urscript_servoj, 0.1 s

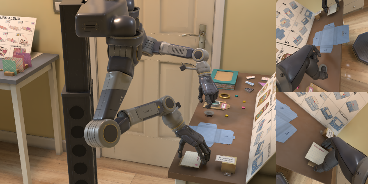R joints -72 -40 34 121 -15 -71 70, 337 -218 25, 2 -1 -100, 94 -34 2, 83, tips 15 -2 124, 21 96 125, 4 96 126, -13 96 121, -28 97 106. L joints 60 55 -93 91 77 -65 -46, 445 169 63, -3 9 -99, -30 95 10, 24, tips 16 -20 106, 17 -74 108, 6 -43 74, -10 -40 66, -21 -39 59. Torso joints 631. Base. Camera 100 -1560 857, 2 92 -38, 100 -2 -1
servoj([-1.2523, -0.6974, 0.5952, 2.1060, -0.2531, -1.2319, 1.2292]) # right
rq_move(34) # right
set_thumb([0.015, -0.002, 0.124]) # right
set_index([0.021, 0.096, 0.125]) # right
set_middle([0.004, 0.096, 0.126]) # right
set_ring([-0.013, 0.096, 0.121]) # right
set_little([-0.028, 0.097, 0.106]) # right
servoj([1.0544, 0.9625, -1.6252, 1.5848, 1.3440, -1.1322, -0.7993]) # left
rq_move(192) # left
set_thumb([0.016, -0.020, 0.106]) # left
set_index([0.017, -0.074, 0.108]) # left
set_middle([0.006, -0.043, 0.074]) # left
set_ring([-0.010, -0.040, 0.066]) # left
set_little([-0.021, -0.039, 0.059]) # left
set_torso([0.631])
set_base([0.000, 0.000, 0.0000])

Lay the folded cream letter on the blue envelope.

servoj([-1.2477, -0.6980, 0.5851, 2.0969, -0.2604, -1.2208, 1.2374]) # right
set_ring([-0.012, 0.096, 0.121]) # right
set_thumb([0.016, -0.020, 0.107]) # left
set_ring([-0.010, -0.040, 0.067]) # left
set_base([0.000, 0.000, -0.0001])
